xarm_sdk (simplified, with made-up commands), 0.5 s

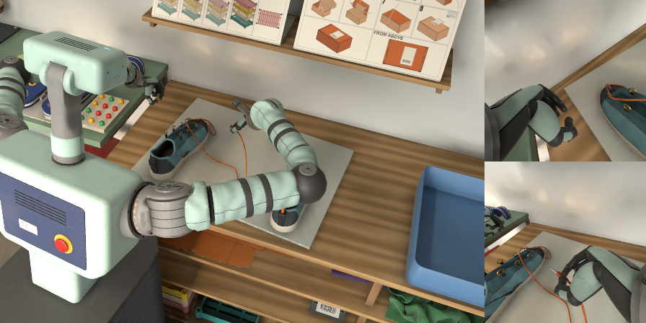R 572 -154 169, -23 61 -76, 97 8 -23, 0, tips 15 31 91, 16 45 92, 5 38 53. L 631 151 122, -1 -34 -94, -100 1 1, 5, tips 14 -27 91, 15 -53 92, 5 -36 62. Base. Camera -445 -619 1123, 66 28 -70, 43 -90 5
right.set_servo_cartesian([572.3, -154.4, 169.5, -163.1, -37.4, 84.0])
right.set_gripper_position(0)
right.move_thumb(15.3, 31.3, 90.9)
right.move_index(15.9, 45.1, 92.3)
right.move_middle(5.4, 37.6, 52.8)
left.set_servo_cartesian([630.6, 150.6, 122.0, 179.7, -20.2, -90.5])
left.set_gripper_position(55)
left.move_thumb(14.3, -26.6, 90.6)
left.move_index(14.8, -52.6, 91.8)
left.move_middle(5.3, -36.2, 61.9)
base.move(0.0, 0.0, 0.0)

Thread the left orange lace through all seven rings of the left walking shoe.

right.set_servo_cartesian([608.9, -70.4, 91.8, -153.3, -25.6, 82.5])
right.set_gripper_position(4)
right.move_thumb(16.8, 46.3, 81.3)
right.move_index(18.8, 30.0, 80.8)
left.set_servo_cartesian([629.6, 86.9, 103.4, 176.9, -11.2, -89.4])
left.set_gripper_position(52)
left.move_thumb(14.5, -26.0, 90.6)
left.move_index(15.0, -52.4, 91.8)
left.move_middle(5.2, -36.3, 62.1)
base.move(0.0, -0.1, 0.0)
